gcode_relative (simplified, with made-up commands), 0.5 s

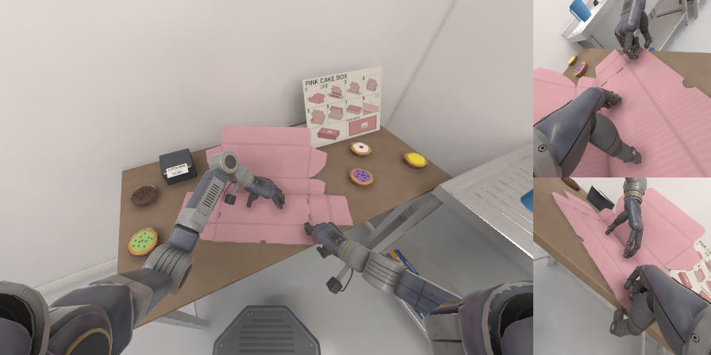R 360 -154 -5, 25 16 -95, 80 52 30, 26, tips 16 18 107, 16 75 108, 6 43 74, -10 40 66, -21 39 60. L 489 6 15, 1 -3 -100, 4 100 -3, 96, tips 15 12 123, 21 -106 124, 4 -107 125, -13 -106 122, -28 -104 103. Base. Head 0 50. Camera 105 0 630, 64 0 -77, 0 -100 0

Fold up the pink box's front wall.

T1 G91 G1 X11.6 Y2.7 Z-3.0 A0.0 B0.0 C0.0 S26.9
T2 G91 G1 X0.0 Y0.0 Z0.0 A0.0 B0.0 C0.0 S88.2
T2 M100 (middle) 0.0 0.1 1.0
